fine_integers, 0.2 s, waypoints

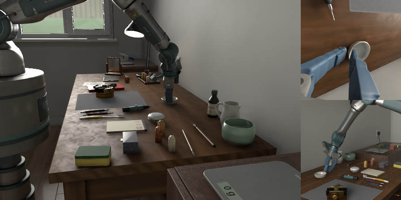R 720 112 43, 16 40 -90, 30 85 43, 14. Camera 361 -1026 373, 22 94 -28, 97 -22 1
71987,11192,4254,5141,29393,6546,1399

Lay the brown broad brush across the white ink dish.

71766,6956,7121,4417,29846,5638,1400
